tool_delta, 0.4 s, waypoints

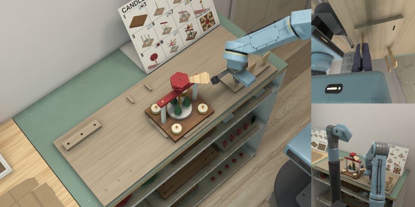R 251 1318 953, 13 98 11, -64 0 77, 2. Base. Camera 1400, -4 84 54, 100 5 0

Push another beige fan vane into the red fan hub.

R511530408539536507498
